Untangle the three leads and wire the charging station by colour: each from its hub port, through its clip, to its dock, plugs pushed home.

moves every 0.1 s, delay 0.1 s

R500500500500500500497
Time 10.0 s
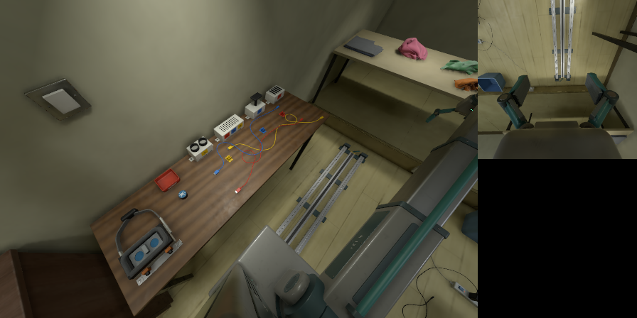C558 R714623371500600500428500569096e696572355

R492502504500498500500
R479504509501494499492
R462508516501489499500
R447511522502484498486
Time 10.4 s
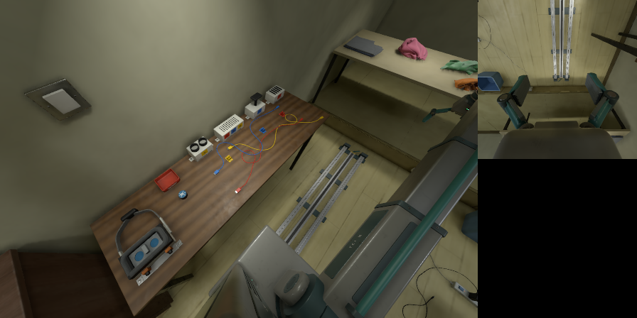C558 R710624373500600500425500566096e694572356

R438514526502482498500
R433515528503480498481
R431516529503480499500
R431516529503479499492
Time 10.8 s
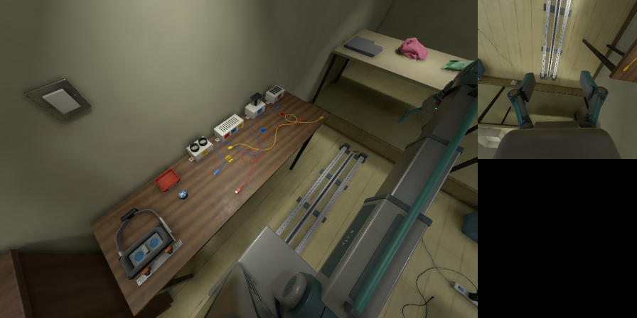C558 R689629382502600503413501549077e675576361

R431516529503479499500
R431516530503479499494
R431515529503480500500
R431515529503480500494
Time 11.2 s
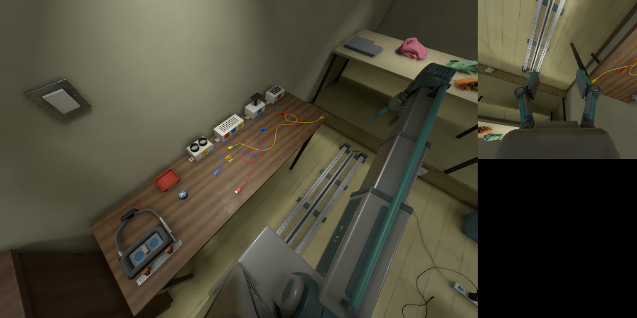C558 R665634391502600507403500526066e653582366

R431515529504480500500
R430515529504479500495
R430516530504479500500
R430516529503480500494
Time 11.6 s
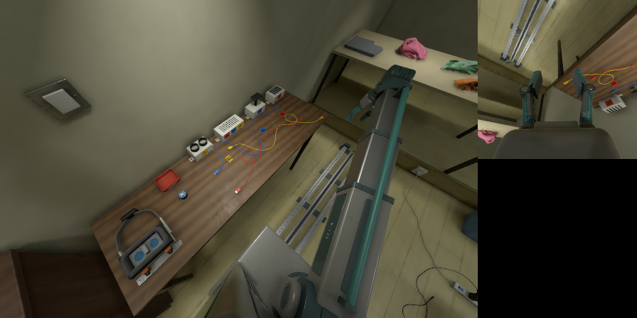C558 R641639401500599512400500502056e632587372

R431516529503480501500
R430515529503480501494
R430515529504479501500
R430515530504479501495
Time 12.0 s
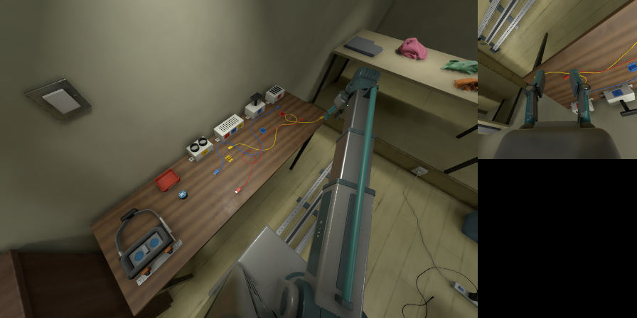C558 R617645411497599515403500478045e612592378

R430515529503479502500
R431515529503480502494
R431515529503480502500
R430516529503480502495
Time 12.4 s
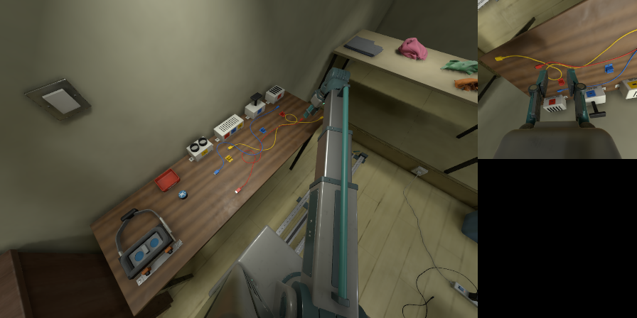C558 R593650420492598517411500455034e594597386

R432515528503480502500
R435514527503481502500
R445512523502483502500
R456510518502487502500
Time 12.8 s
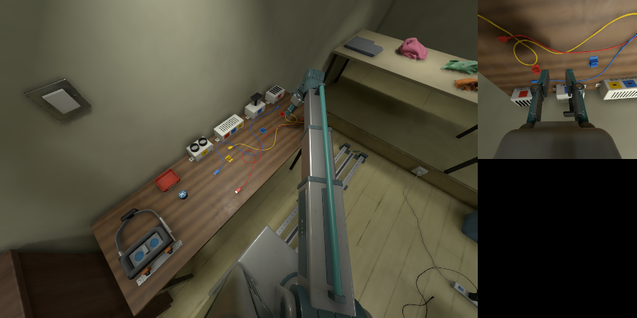C558 R570655430485597518424500435029e576602394

R472507512501492502500
R485503506501496501497
hold
hold
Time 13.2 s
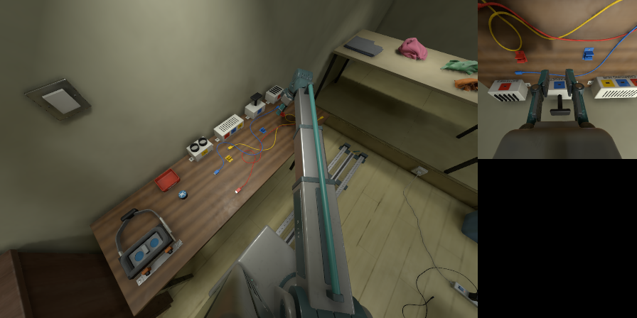C558 R560657434482597517431500428029e568604399

hold
hold
hold
R502502509500509500500
R503504519500519500500
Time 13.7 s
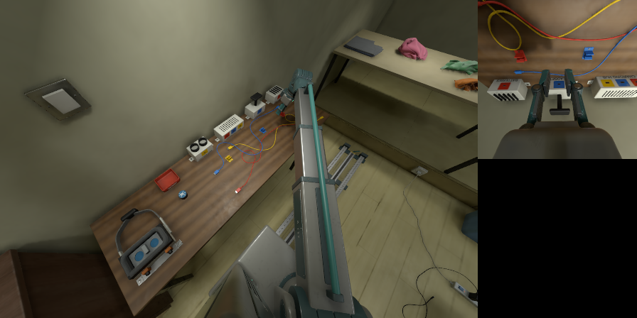C558 R560657434482597517431500428026e567604399

R504507531500531500500
R505509539500539500500
R507510544500545500500
R507511547500547500497
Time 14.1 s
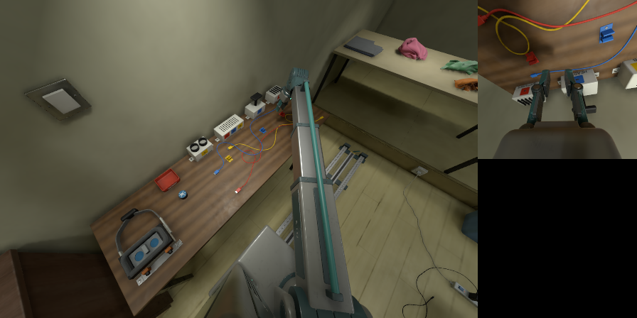C558 R561660444490597522409500458026e565606405

R507511548500548500500
R506512548500549500500
R507511548501549500500
R507511547501549500500
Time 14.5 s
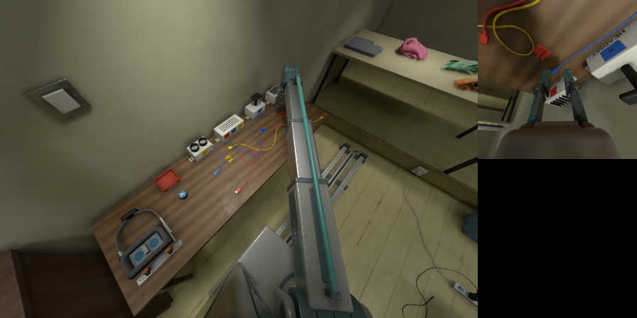C558 R563664461503597524401500513023e561609420

R506512543501545500500
R505516537500540500500
R503521524500527500500
R502524513
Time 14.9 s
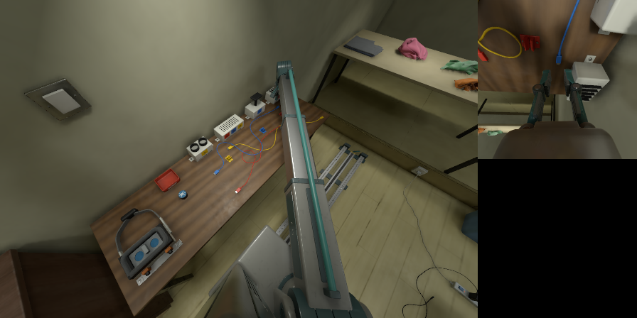C558 R565668475515597520421500561023e556613437

R501518504
R500509501
hold
R500501499500500500500
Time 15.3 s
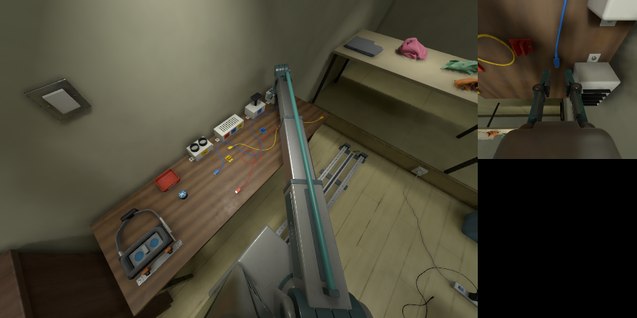C558 R565674477516597519425500566023e555619441

hold
R500502500
R501509500
R501518500
R501523500
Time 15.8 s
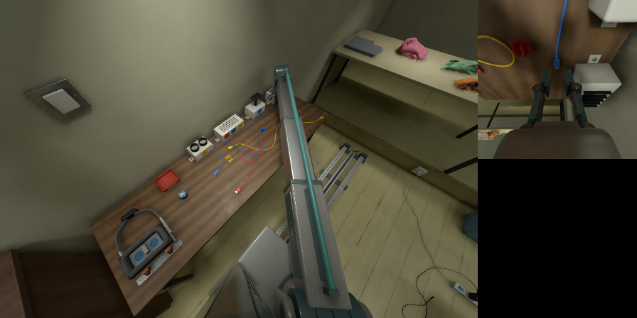C558 R566675477516597519425500566023e555619441

R501522500
R500519501
R500517500
R500512500
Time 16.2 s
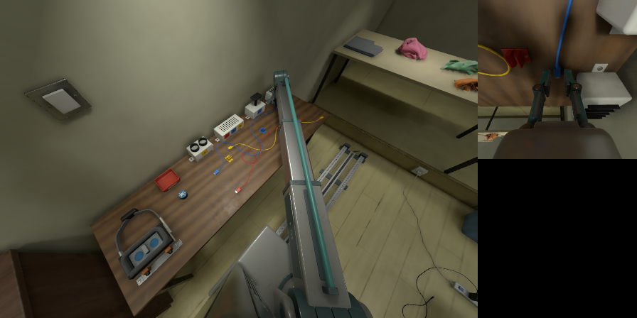C558 R566683477516597519425500566023e556626441

hold
R500501500
R500500500500500500477
hold
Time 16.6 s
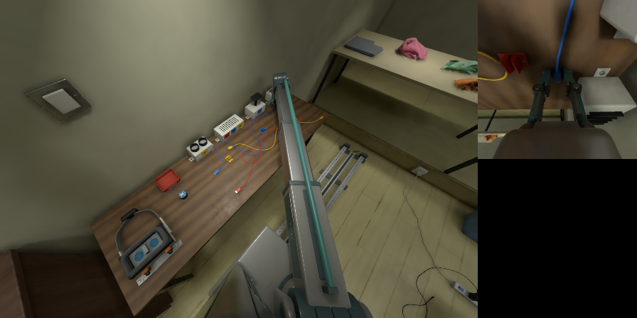C558 R566685477516597519425500566023e556629441

hold
hold
hold
hold
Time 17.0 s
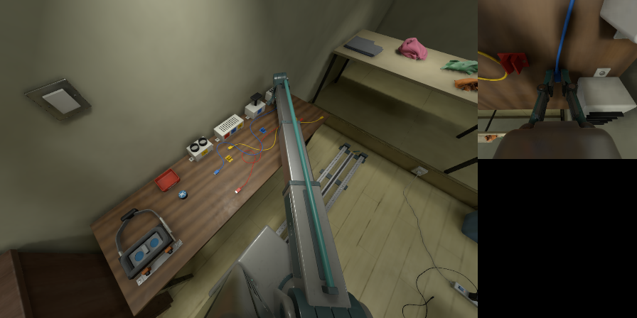C558 R566685477516597518425500566012e556629441

hold
hold
R500486499
R498473494500499500500
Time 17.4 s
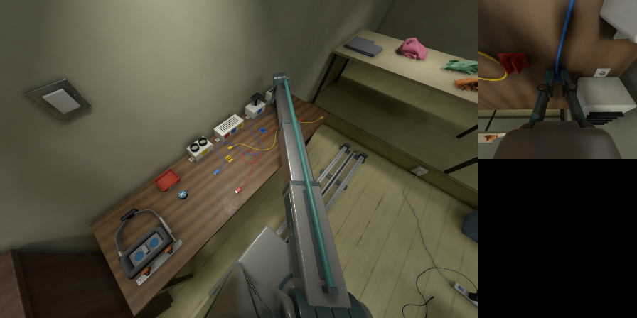C558 R566685477516597518425500566012e556629441

R493470475500489500500
R487480453500477500500
R483491435500468500500
R481496427500465500500
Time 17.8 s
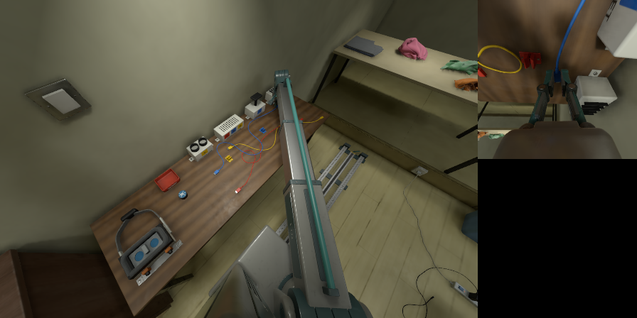C558 R563677467513597521416500554012e555622434

R480498425500464500500
R479499425500464500500
R479500425500463500500
R479500424500463500500
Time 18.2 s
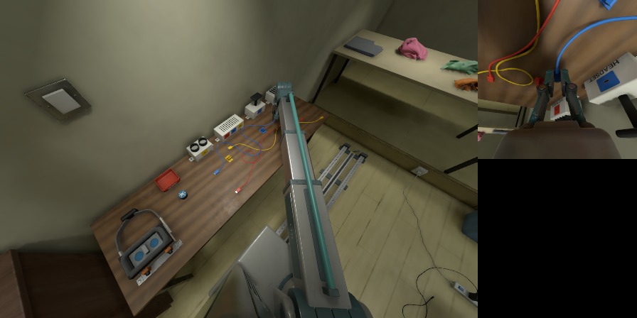C558 R557676442504597525401500514012e554621406

R478500425499463500500
R477499430499466500500
R477499449499481500500
R478500470500501500500
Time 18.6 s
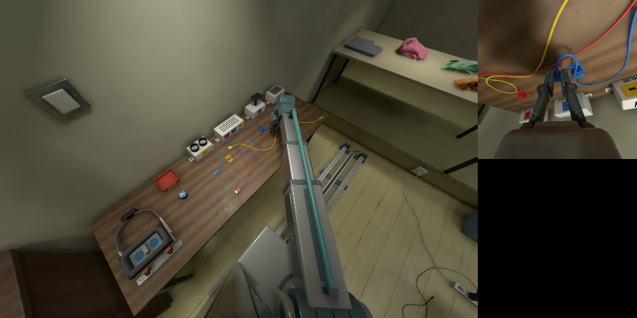C558 R550676416493597524404500472012e553620380

R480501489500521500500
R481501499500533500500
R482500505500540500500
R482500509500542500500
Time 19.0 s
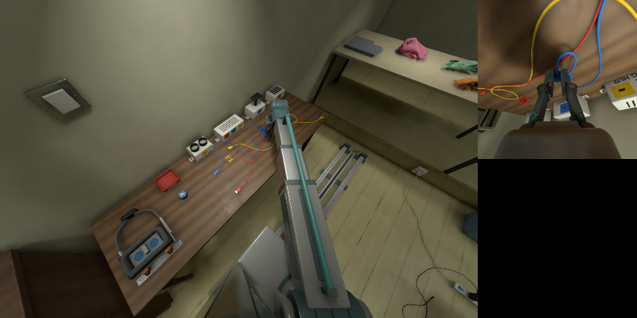C558 R543676412499597525400500495012e545621372

R482500512500542500500
R483500513500542500500
R486500513500541501500
R492501514500538501500
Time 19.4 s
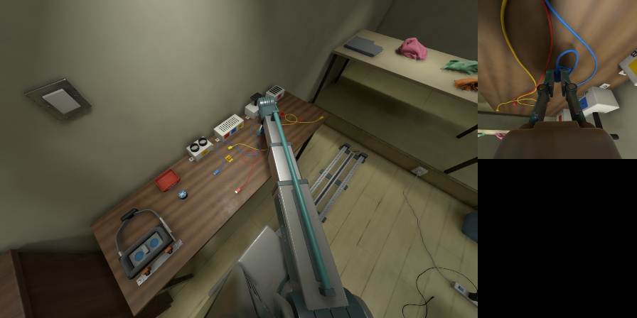C558 R537676415511597522410500543012e534621377

R503503522500527500500
R515506531500516500500
R522507533
R523506528
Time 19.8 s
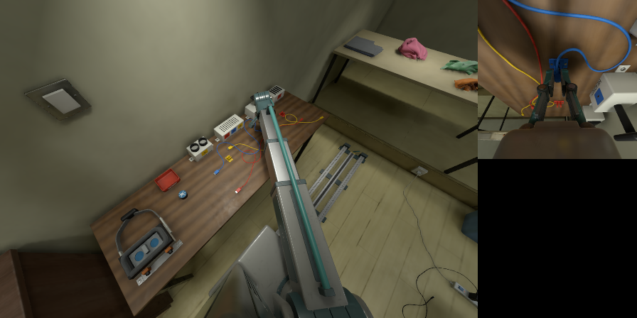C558 R538677423517597518427500569012e530621387

R515503517
hold
hold
hold
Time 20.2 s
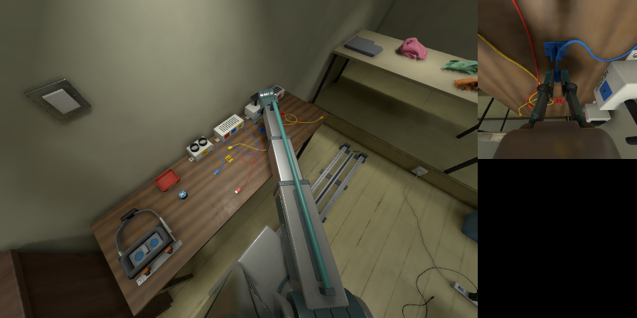C558 R543678429517597518428500569012e535623394

hold
R499503501500486500500
R498507501500474500500
R498511501500469500500
R499512501500475500500
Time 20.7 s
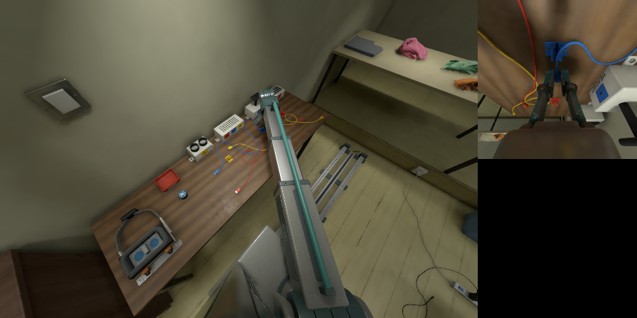C558 R543679429515597520420500559012e536623393

R502513503500488500500
R507512507500500500500
R517508515500515500500
R528503523500525500500
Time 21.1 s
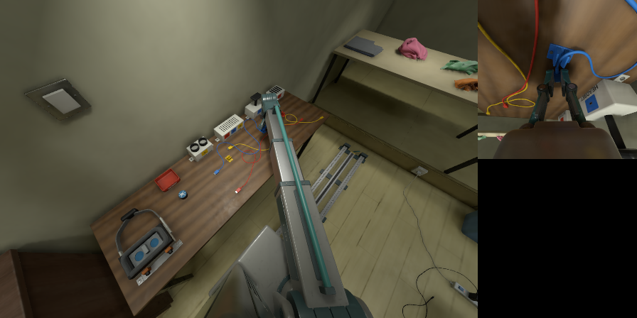C558 R543683430510597522409500542012e539627393

R537496531500519500500
R543491536500504500500
R548486540500484499500
R551483542501470499500
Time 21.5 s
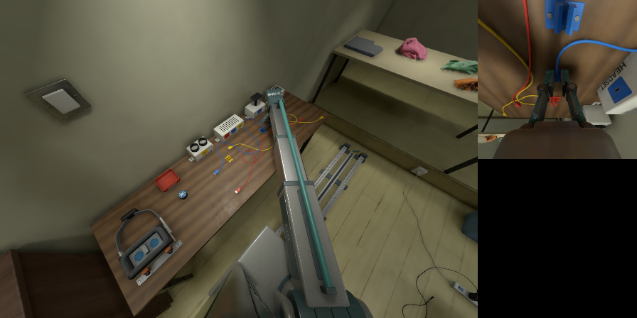C558 R554683440514597519419500559012e546627404

R548484540501462500500
R542486536501459500500
R535489531500458500500
R530490527500457499500
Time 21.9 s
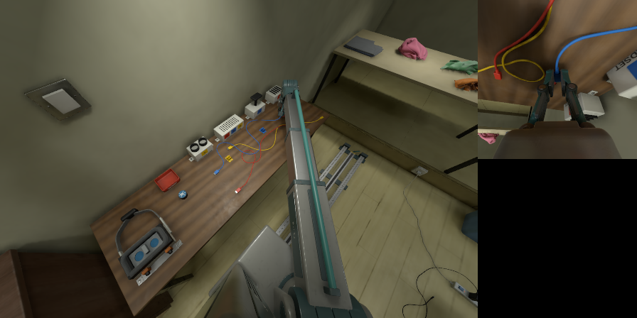C558 R570678454506597524403500524012e564622415

R526491524500457500500
R524492523501457500500
R520494520501458500500
R511496514500459500500
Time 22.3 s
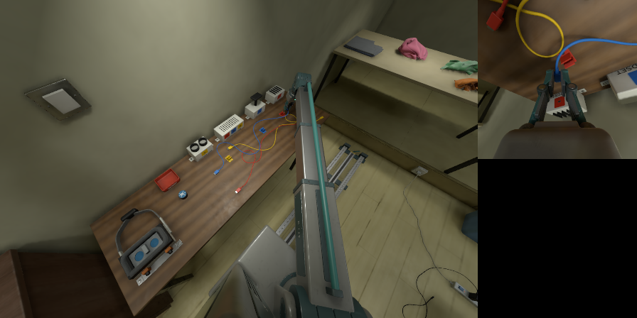C558 R579674463494597524403500474012e579619425

R492498501500466500500
R470500488500474500500
R450503474500484500500
R439505466500491500500
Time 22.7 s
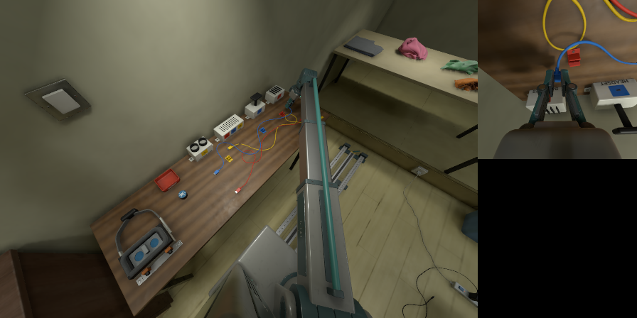C558 R579674465484597519423500436012e583618429

R435507462500495500500
R435507463500496500500
R441506472500496500500
R449505484
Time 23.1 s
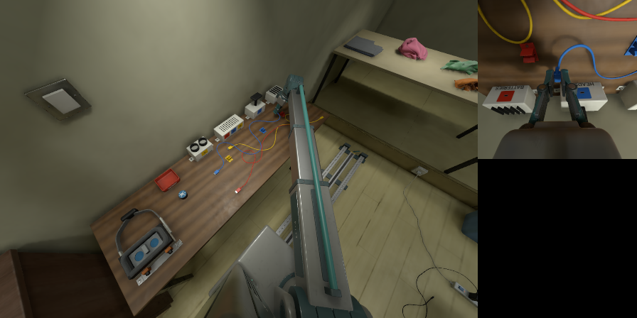C558 R557676453483597518429500430012e565620417

R460504501
R470503512
R483502513
hold
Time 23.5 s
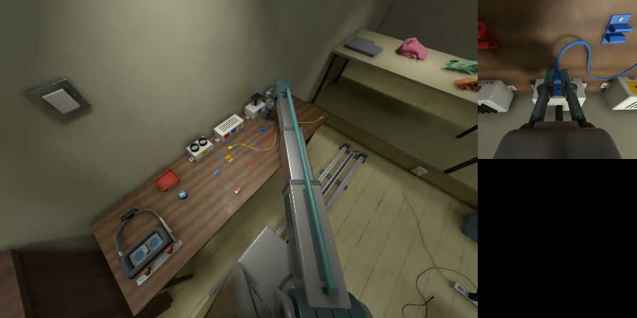C558 R542677450483597517431500428012e552622415

R498500502
hold
hold
R498500503
R495500506
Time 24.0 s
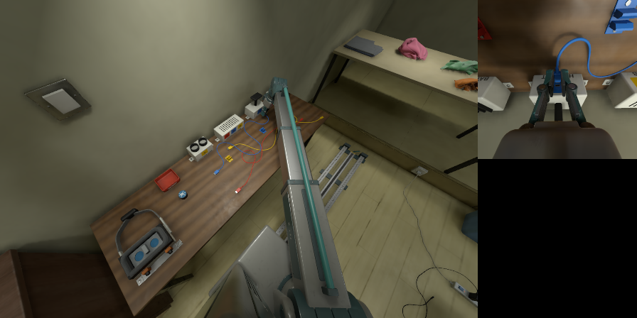C558 R540677452482597517431500428012e550622417

R493500508
R493501508
R493501507
R492501507
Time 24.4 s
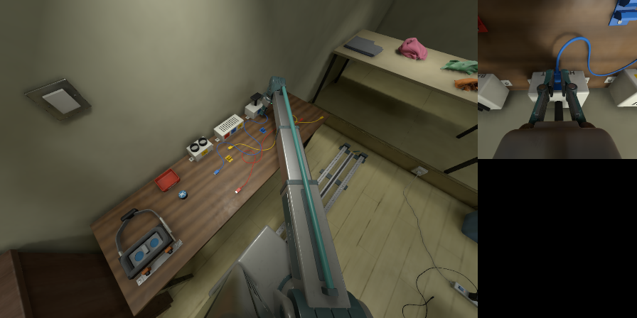C558 R538677454482597517431500428012e548622419

R490501509
R489502511
hold
hold
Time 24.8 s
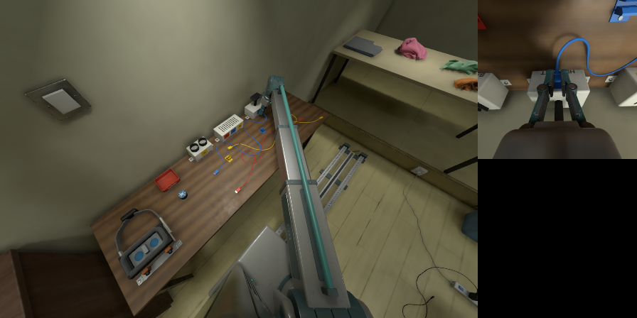C557 R537677455483597516431500428012e546622421

hold
hold
R495502505
R497502503
R500502500
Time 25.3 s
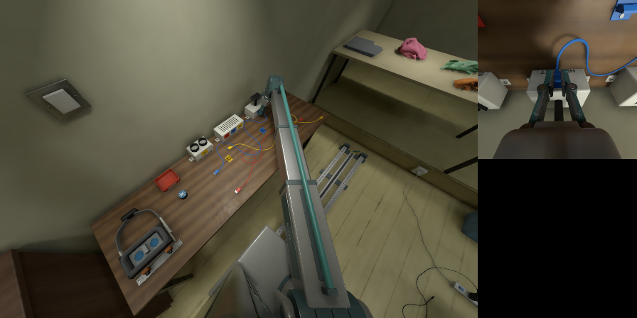C557 R537677455483597516431500428012e546622422

R502502498
hold
hold
R506501492
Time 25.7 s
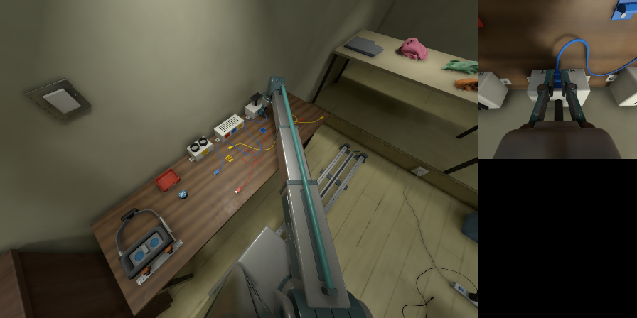C558 R537677455482597518430501428012e548622420

R512501487
R517501482
R521501477
R515499479
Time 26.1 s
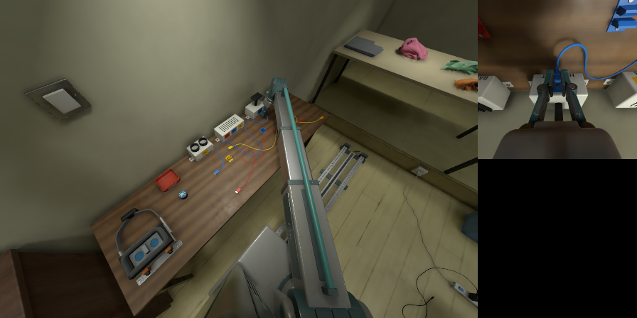C558 R541678451482597518431500428012e550622417

R507497479499502500500
R495489473499506500500
R483482465500511500500
R469475456500515500500
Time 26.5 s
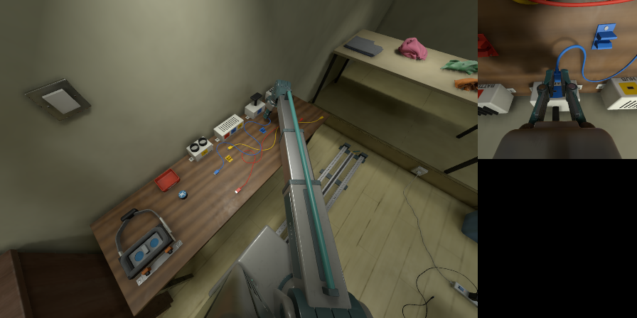C558 R543676443483597518428500431012e553621410

R461471449500518500500
R458468445500520500500
R456467443500520500500
R456467442500520500500
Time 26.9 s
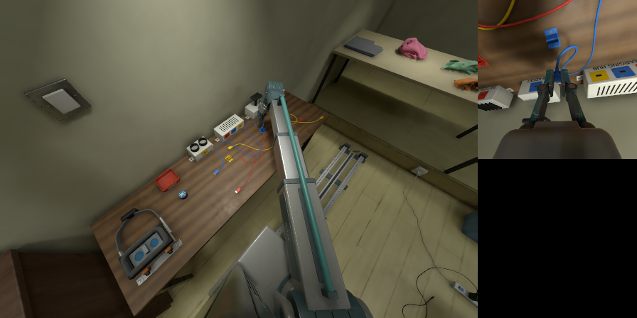C558 R530666426487597521415500448012e541613391

R457467442500520500500
R457467443499521500500
R456467443499521500500
R456467443499521500500
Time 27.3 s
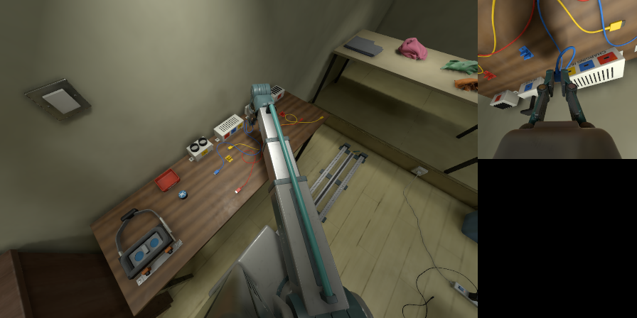C558 R516654406493597524405501470012e526603370

R456467443500521501500
R458469444500523501500
R464475450500526501500
R486495475500529500500
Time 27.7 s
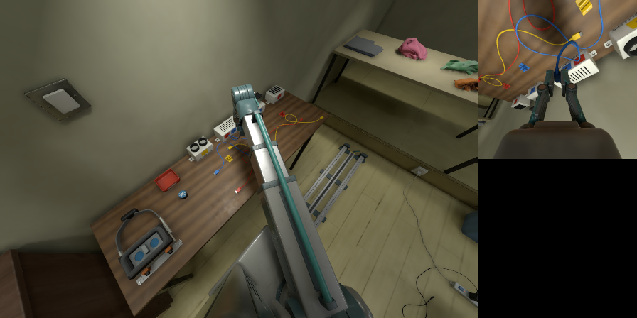C558 R501643386499597525400500496012e511594351

R511516505500531500500
R532535531499529500500
R542542544499525501500
R545544547500522500500
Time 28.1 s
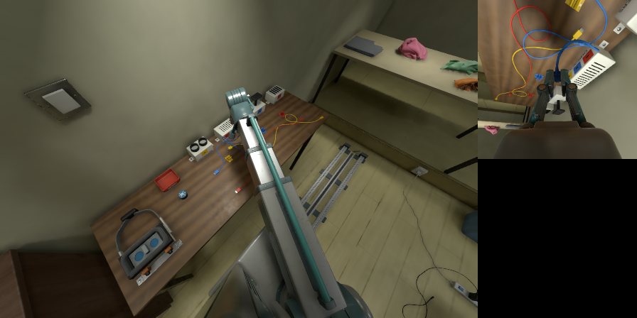C558 R504648387507597523405500530012e507595348

R546544548501521500500
R546545549501521499500
R545544549500521500500
R545542547500520500500
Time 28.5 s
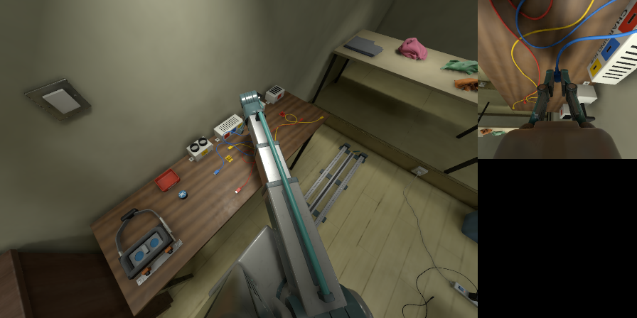C558 R520664404513597521415500553012e516608366

R544537546500518500500
R542529543500512499500
R539519541
R534512534501502500500
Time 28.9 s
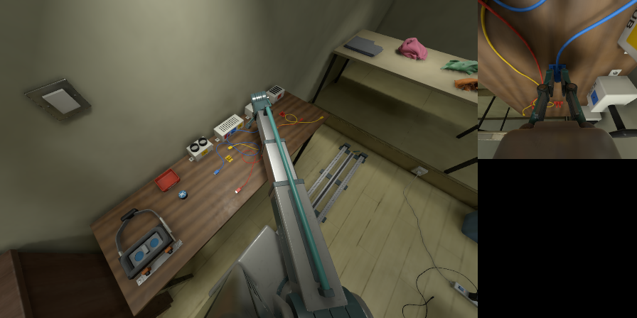C558 R534676420517597517427500569012e527620383

R528507527
R517504517
hold
hold
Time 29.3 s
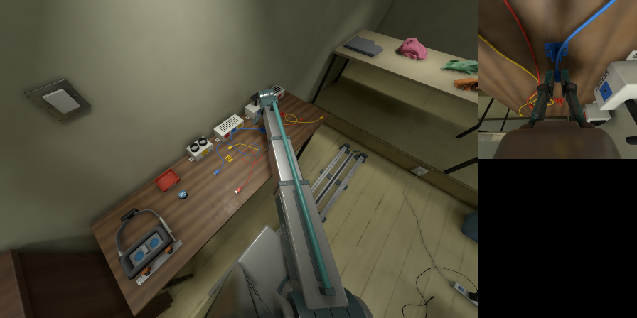C558 R543679429517597518428500569012e535623394

hold
hold
R498502501500487500500
R497505502500475500500
R497508502500467500500
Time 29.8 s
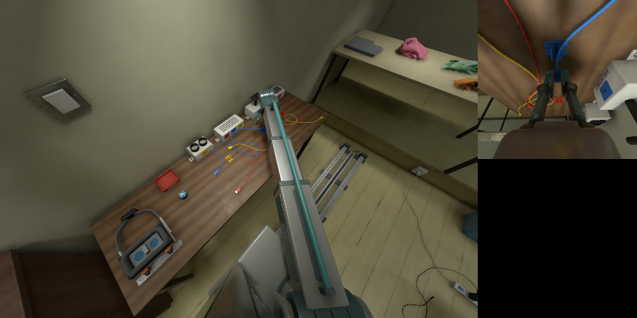C558 R543679429516597519426500567012e536623394

R497509502500468500500
R498512501500478500500
R499514500
R500512500
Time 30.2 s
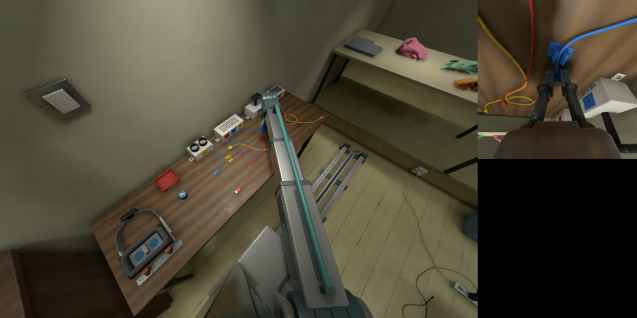C558 R542682430509597523407500537012e538625392

hold
hold
hold
hold
